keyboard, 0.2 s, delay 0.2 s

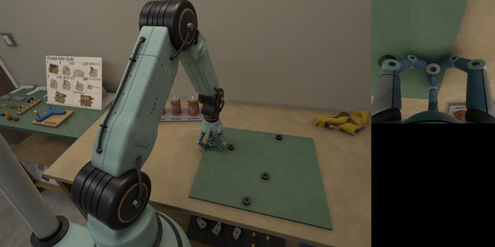R 58 656 662, 0 100 0, -77 0 64, 29, tips 0 -22 132, 20 11 132, -19 11 132. Base. Camera 664, -6 62 78, 100 9 0

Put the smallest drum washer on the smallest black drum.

> x18 thumb 0 1 -2 index -2 -1 -2 middle 2 -1 -2
